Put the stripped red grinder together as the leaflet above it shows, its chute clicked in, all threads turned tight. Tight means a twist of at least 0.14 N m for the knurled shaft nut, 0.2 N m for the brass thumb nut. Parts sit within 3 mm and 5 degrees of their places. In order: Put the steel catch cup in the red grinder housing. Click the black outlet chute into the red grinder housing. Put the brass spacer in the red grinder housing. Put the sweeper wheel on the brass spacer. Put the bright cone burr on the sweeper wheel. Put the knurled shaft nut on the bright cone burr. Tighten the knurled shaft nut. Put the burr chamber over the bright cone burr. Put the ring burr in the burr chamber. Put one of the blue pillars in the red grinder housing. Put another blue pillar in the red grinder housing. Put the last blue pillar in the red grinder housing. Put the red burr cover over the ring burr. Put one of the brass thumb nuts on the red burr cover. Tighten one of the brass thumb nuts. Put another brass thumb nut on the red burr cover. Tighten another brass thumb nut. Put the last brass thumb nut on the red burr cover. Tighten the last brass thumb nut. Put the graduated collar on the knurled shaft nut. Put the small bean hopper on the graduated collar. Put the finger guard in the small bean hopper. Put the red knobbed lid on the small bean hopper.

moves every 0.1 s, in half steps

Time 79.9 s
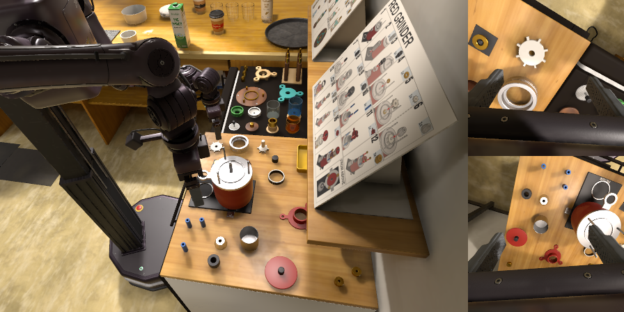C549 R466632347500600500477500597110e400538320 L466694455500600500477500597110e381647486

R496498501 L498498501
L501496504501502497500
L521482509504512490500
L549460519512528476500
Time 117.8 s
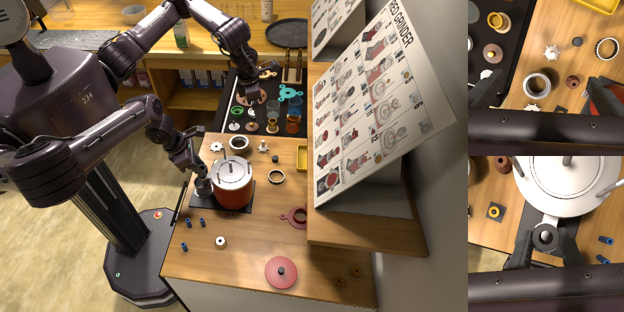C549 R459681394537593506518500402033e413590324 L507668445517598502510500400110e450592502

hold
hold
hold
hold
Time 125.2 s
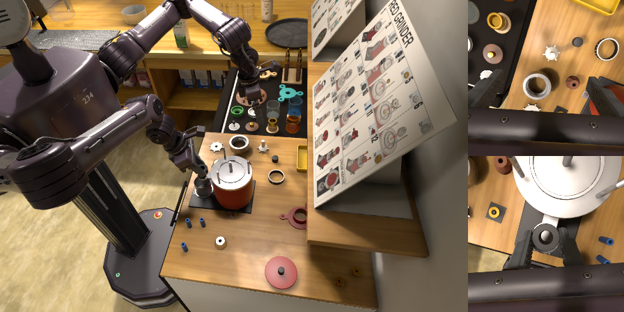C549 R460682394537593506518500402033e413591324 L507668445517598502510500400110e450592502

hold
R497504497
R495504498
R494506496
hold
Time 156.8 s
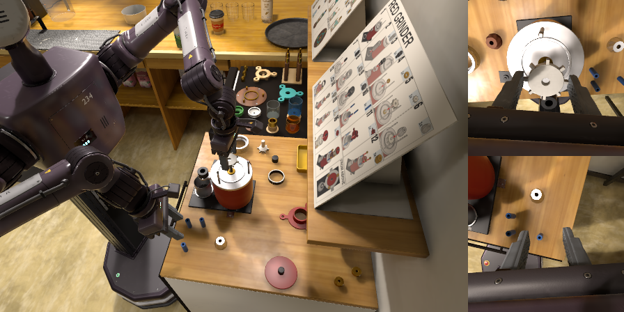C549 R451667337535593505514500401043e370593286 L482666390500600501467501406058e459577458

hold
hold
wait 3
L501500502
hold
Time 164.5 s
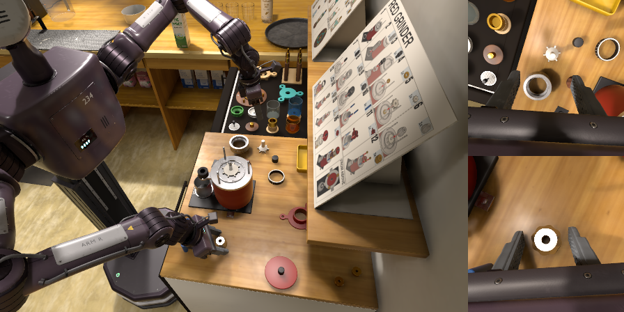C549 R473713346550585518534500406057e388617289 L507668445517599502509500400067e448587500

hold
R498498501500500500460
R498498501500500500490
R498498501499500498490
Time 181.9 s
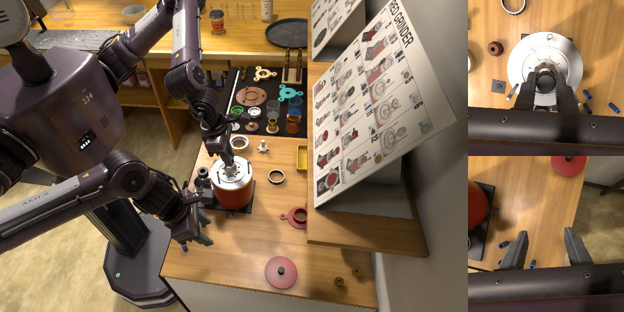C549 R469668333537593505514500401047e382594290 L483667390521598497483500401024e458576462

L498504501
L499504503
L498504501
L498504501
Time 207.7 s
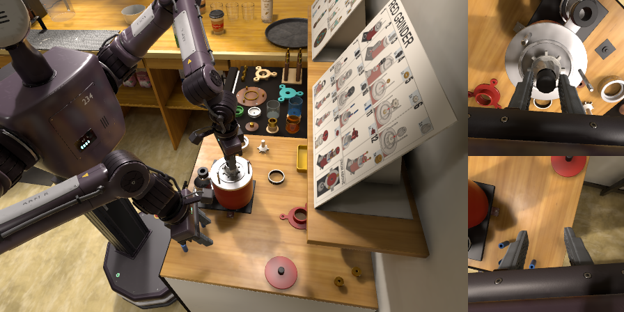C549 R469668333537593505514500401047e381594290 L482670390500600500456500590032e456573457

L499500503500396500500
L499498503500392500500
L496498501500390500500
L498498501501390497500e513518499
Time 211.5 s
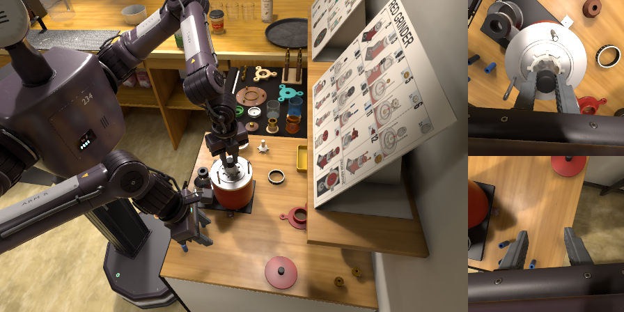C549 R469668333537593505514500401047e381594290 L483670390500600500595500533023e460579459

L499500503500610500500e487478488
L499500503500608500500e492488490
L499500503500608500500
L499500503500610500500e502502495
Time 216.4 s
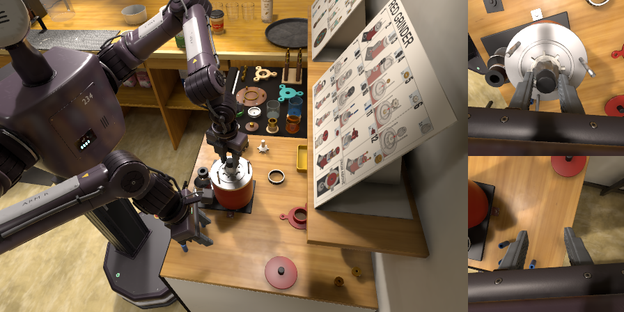C549 R469668333537593505514500401047e381594290 L483670390500600500591500459031e461582460

L498500501500392500500e501500491
L498498501500392500500e502504495
L498498501500390500500e501502493
L499500503500390500500
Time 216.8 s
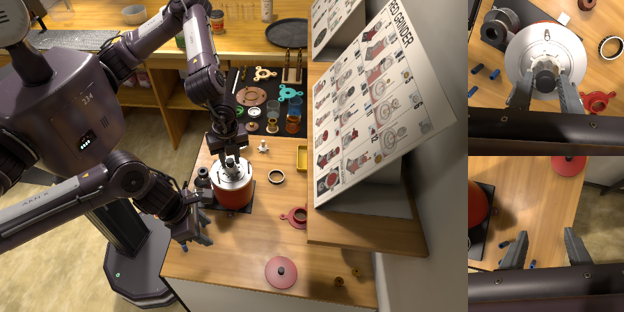C549 R469668333537593505514500401047e381594290 L483670390500600500592500539031e461581459

L497500503500392500468e505508496
L497500503500390500500
L498498501499398498500e507514497
L498498501500436500500
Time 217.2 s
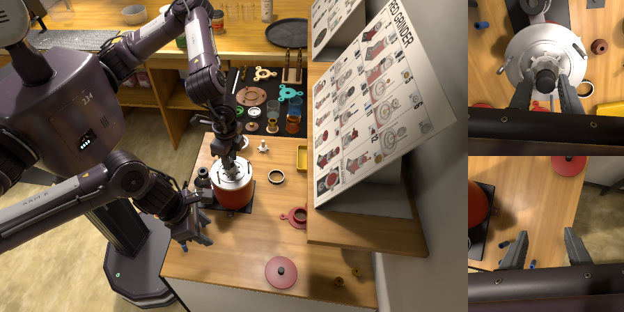C549 R469668333537593505514500401047e381594290 L483671390500600500535500594029e463584460

L498498501500478500500
hold
hold
hold
hold
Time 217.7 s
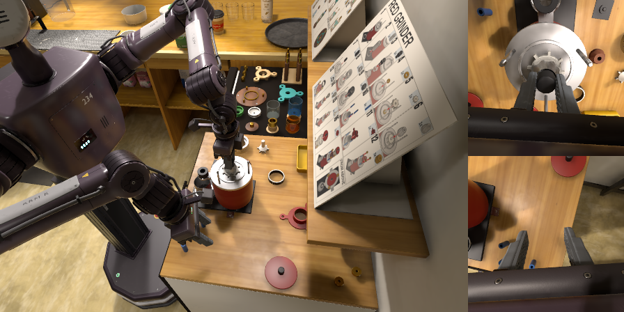C549 R469668333537593505514500401047e381594290 L483671390500600500526500597023e463584460

L499498503500546500500
L499498503500592500500e492484490
L499498503500608500500
L499498503500608500500
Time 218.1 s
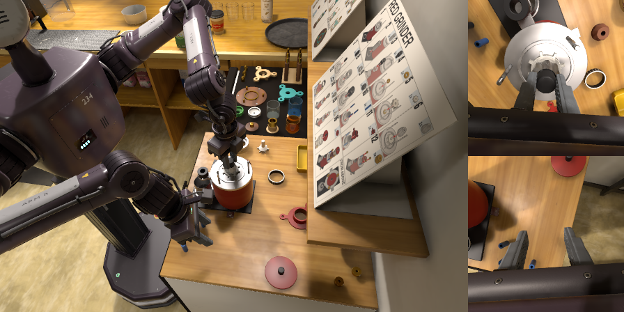C549 R469668333537593505514500401047e381594290 L483671390500600500572500569023e461582459

L499498503500610500500e488478487
L499498503500606500500
L499498503500496500500
hold
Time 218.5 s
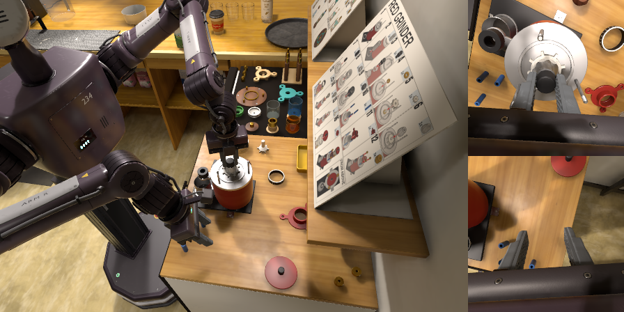C549 R469668333537593505514500401047e382594290 L483671390500600500596500527024e460579459

hold
hold
hold
L499500503500516500500
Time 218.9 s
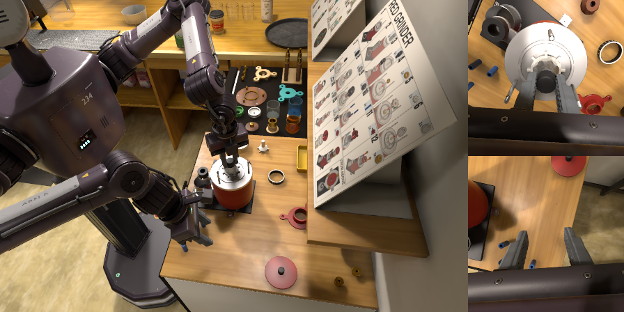C549 R469668333537593505514500401047e382594290 L483671390500600500594500535024e461580459

L499500503500536500500
L499500503500544500500e492488490
L499500503500542500500
L499500503499534498500
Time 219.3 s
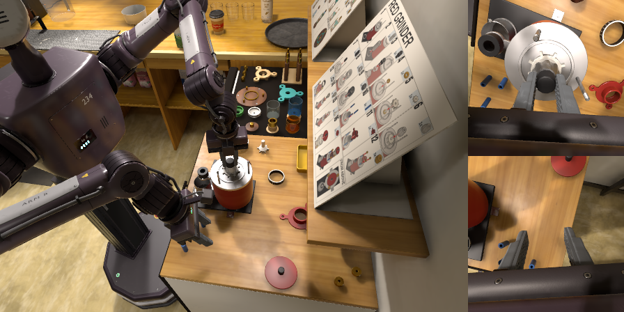C549 R469668333537593505514500401047e381594290 L482671390500600500600500506024e459578458

L499500503500496500500
hold
hold
hold
hold
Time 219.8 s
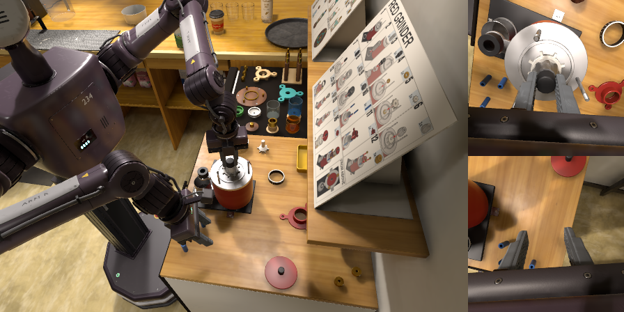C549 R469668333537593505514500401047e381594290 L482671390500600500600500510023e459578458

L499500503500522500500
L499500503500546500500
L499500503500556500500e492488490
L499498503500554500500
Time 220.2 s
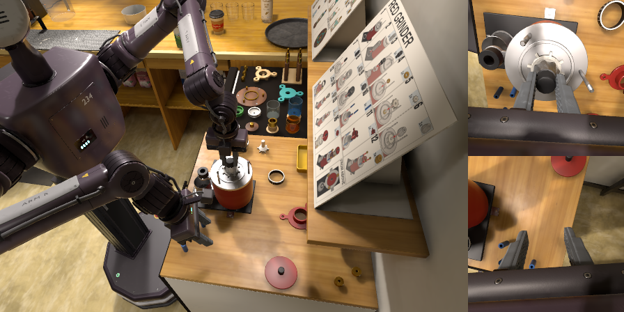C549 R469668333537593505514500401047e381594290 L482671390499600500598501479024e458577458

L498498501500534500500
L498498501500514500510
L498498501500504500508
hold
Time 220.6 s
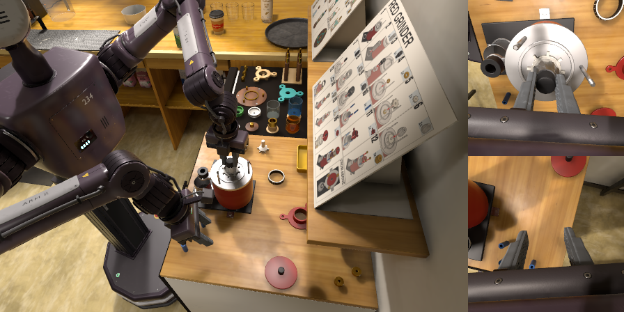C549 R469668333537593505514500401047e381594290 L483671390499600501595501469029e458576457

hold
hold
hold
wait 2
L499482503
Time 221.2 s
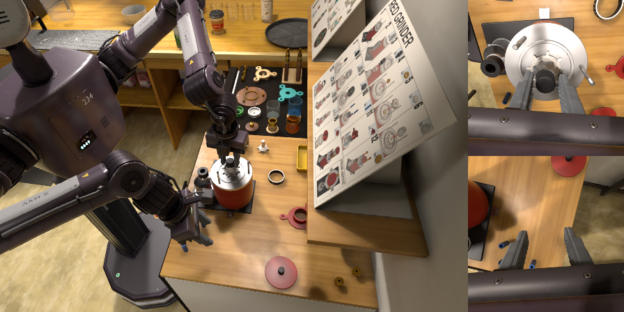C549 R469668333537593505514500401047e381594290 L483670390499600501595501469032e458576457

L499466507497500499540
L500470528497504499540
L503488555500510500540
L505518576500514500540
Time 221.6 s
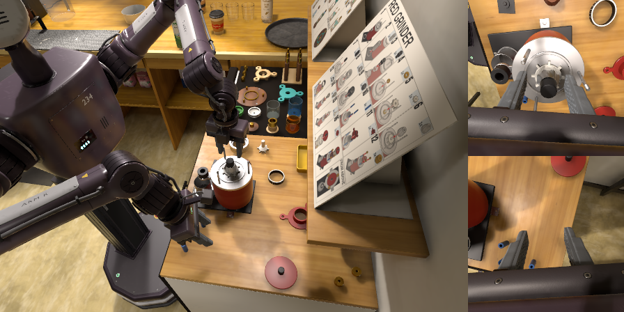C549 R469668333537593505514500401047e381594290 L483666397500600500593500464056e456574464

L506542590500516500540e509532570
L503564615507516501534e514550576
R500496515 L498500512500498500497e501498487 B500500500
L508474484485502495500 B500501500
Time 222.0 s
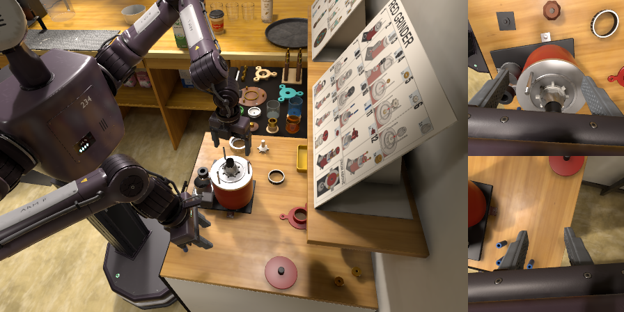C549 R470668333537593505514500401047e382594290 L485670405500600497592499460095e456578474

hold
hold
hold
L498482490500500500521e495488493
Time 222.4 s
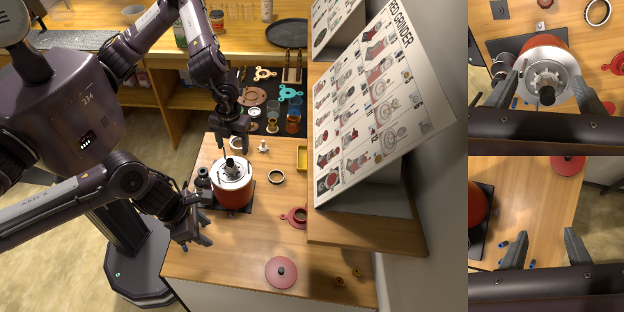C549 R469668332537593505513500401047e381594290 L485665399501600494591497459071e457577471

L501468502498502501500
R499496507 L500486537500506500500
L500520569503510501500
L502546585503512501500
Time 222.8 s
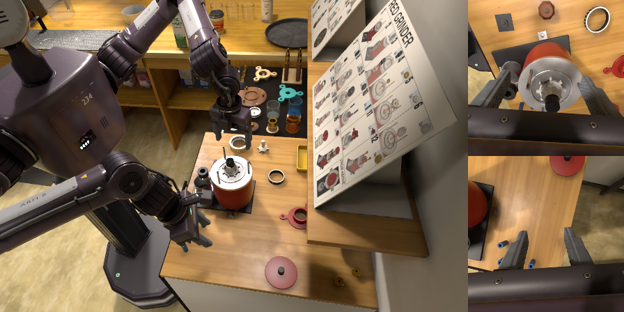C549 R469668332537593505513500401047e381594290 L486665408500600495589498454095e455576476

L505560587504514500500e506546558
L505566587504516500500e507552555
L502566585504514500500e504556557
L502566585504514499500e498558555
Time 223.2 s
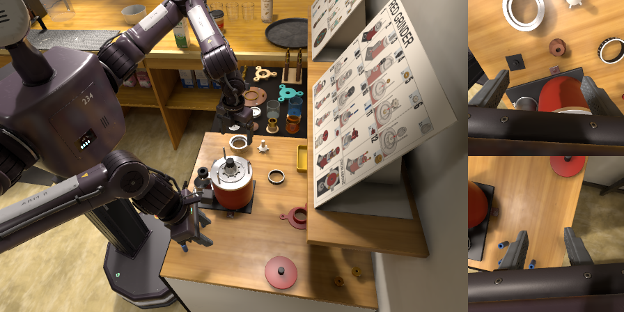C549 R469668332537593505513500401047e381594290 L487680427499600497583499444095e455587490

L501566584504514499500e493560552
L502562579504514499500e490552545
L502560568504512499500e491548536
L501556545503508497500e496542523
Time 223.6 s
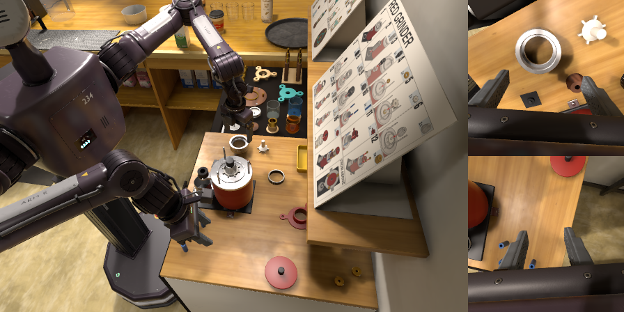C549 R469668333537593505513500401047e381594290 L488694443500600500577500436095e452599502

L501550523e502534510
L499536509e506522500
L498524501e509518494
L497512497500500500500
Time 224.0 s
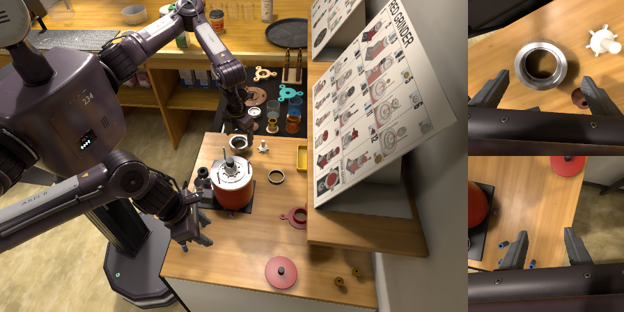C549 R469668332537593505513500401047e381594290 L488702445500600500577500436095e453605504

hold
hold
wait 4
L497496497
hold
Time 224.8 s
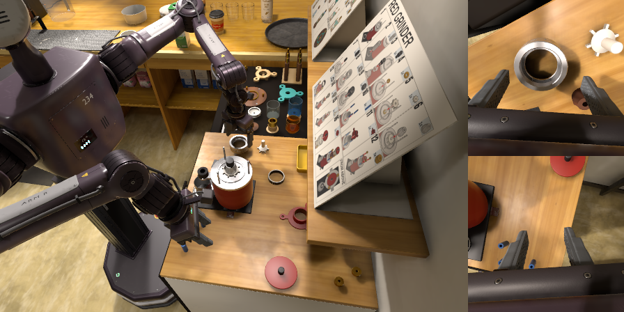C549 R469668333537593505513500401047e381594290 L488702444500600500577500436095e453605503

L497498499
hold
hold
L495512509e501510502
L494526517e499524507
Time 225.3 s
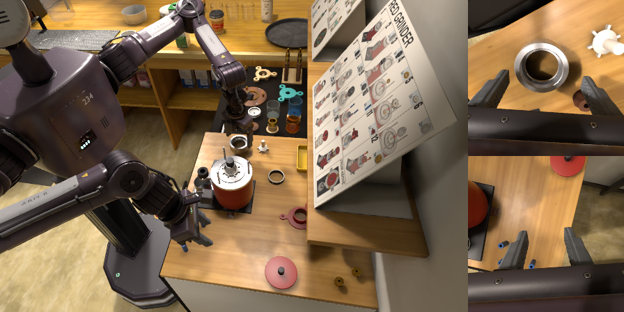C549 R469668332537593505513500401047e381594290 L488704445500600500577500436095e453606504

L495534515e500524506
L497534510e507520495
L497528503e507516495
L497518499500500500500e508514493
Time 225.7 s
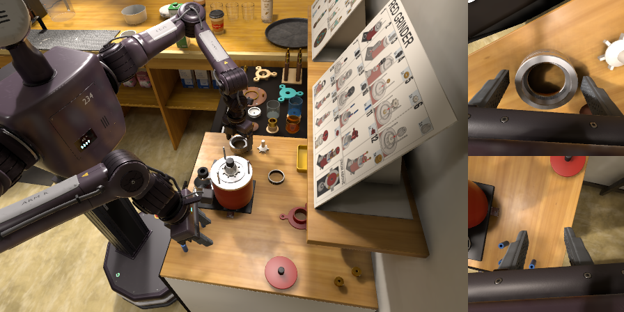C549 R469668333537593505513500401047e381594290 L488711447500600500577500436095e453611505

hold
hold
hold
L496498501500500500460
L498498501500500500460
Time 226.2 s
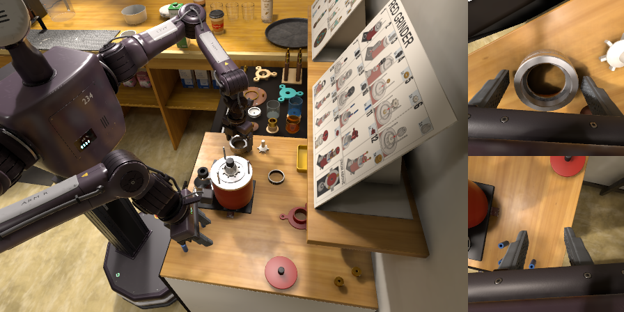C549 R469668333537593505513500401047e381594290 L488712447500600500577500436095e453612505

L497498499500500500460
hold
L497498499500500500460
L498498501500500500460
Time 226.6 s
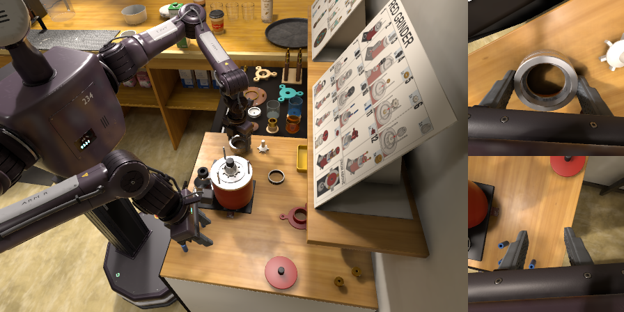C549 R469668332537593505513500401047e381594290 L488712447500600500577500436077e453612505

L498498501500500500490
L496498500500500500490
L496498500500500500490
hold
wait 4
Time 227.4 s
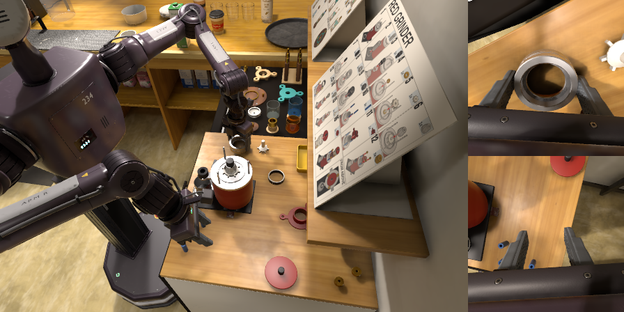C549 R469668332537593505513500401047e381594290 L488712447500600500577500436077e453612505

L497482499
L497464497
L498442486
L497426471
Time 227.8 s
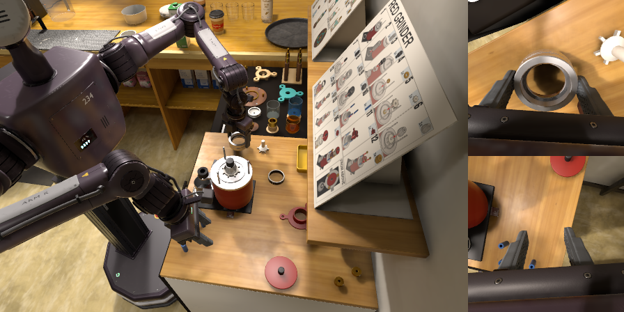C549 R469668333537593505513500401047e381594290 L488705446500600500577500436077e452610506

L495416457
L493414447e520454464
L494414442e521440455
L494414442e515430451
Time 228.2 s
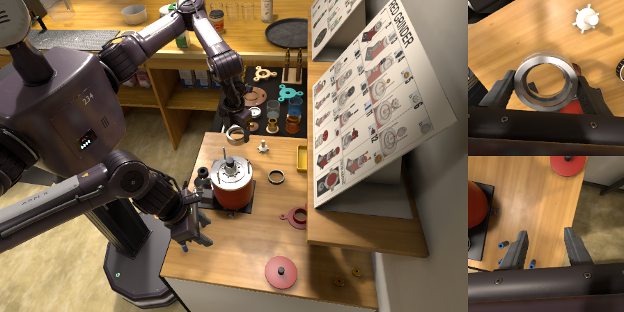C549 R469668332537593505513500401047e381594290 L487687435500600500577500436077e455601499

L494414442500498500500e509424447
L494416442e503422443
L492418438e499426440
L491422435e493428434
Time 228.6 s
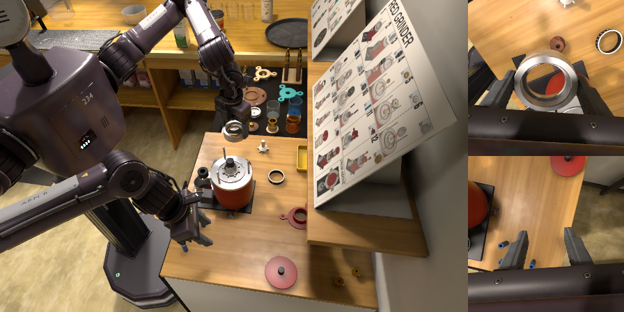C549 R469668332537593505513500401047e381594290 L486669422500600500577500436077e455585488

L492428428e493436429
L490438422e492442421
L488456412e498458415
L487478408e507478415
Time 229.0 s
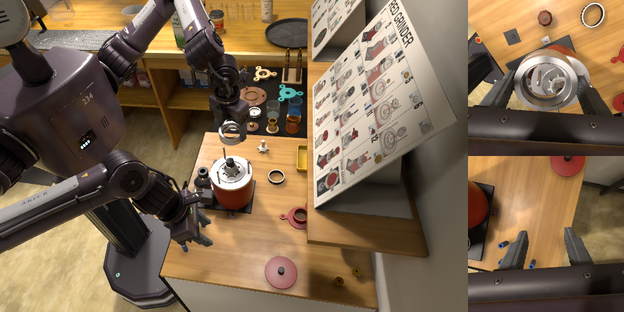C549 R469668332537593505513500401047e381594290 L485655405500600500577500436077e453572472

L486506417e514498423
L488528434
L492546460
L497554486
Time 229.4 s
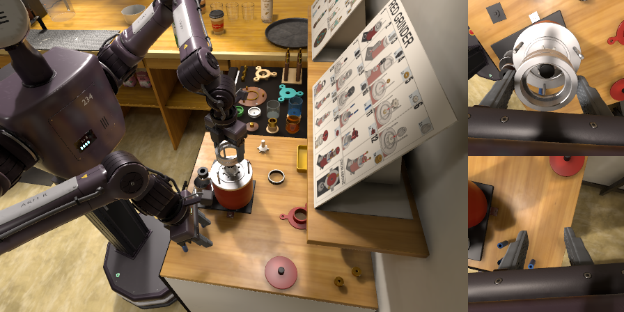C549 R469668332537593505513500401047e381594290 L482661390500600501577501436077e457573459

L498554501
L497548503
L497536503
L498522501
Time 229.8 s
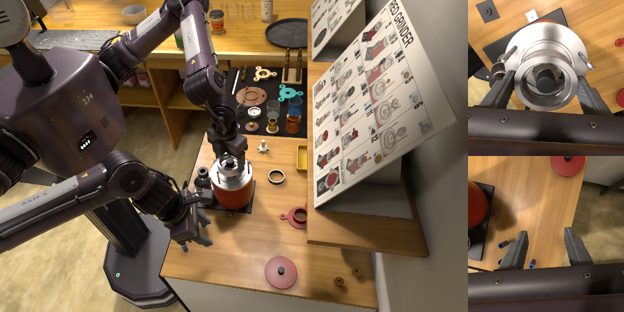C549 R469668332537593505513500401047e381594290 L482672390500600500577500436077e460579458

L498510501
hold
hold
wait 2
L499498503
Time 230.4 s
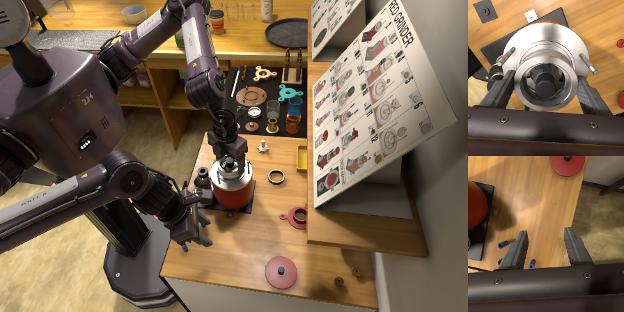C549 R469668332537593505513500401047e381594290 L482673390500600500577500436077e461579458

L500498504
hold
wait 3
L496498501
hold
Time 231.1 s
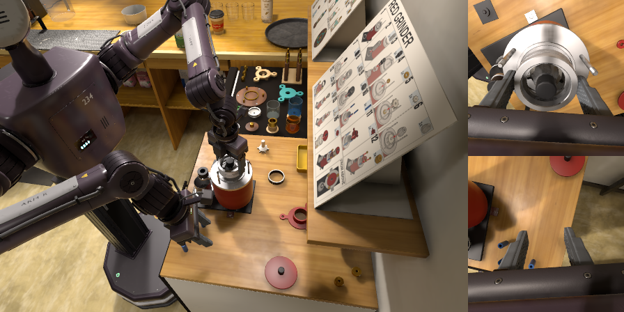C549 R469668332537593505513500401047e381594290 L482673390500600500577500436077e461579459

L496498501
L496502501
L496506501
L498508501
L499506503499500498500
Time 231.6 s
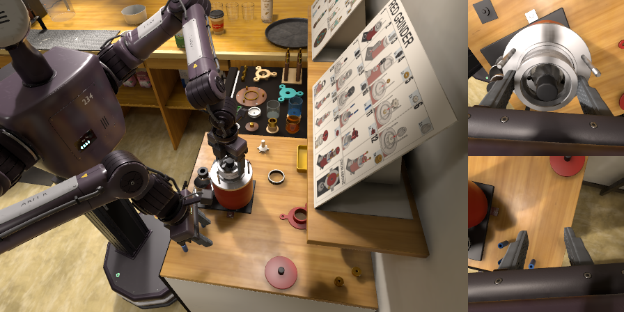C549 R469668332537593505513500401047e381594290 L482675390500600500577500436077e461580458

L499506503
L498506501
L496506501
L498506501
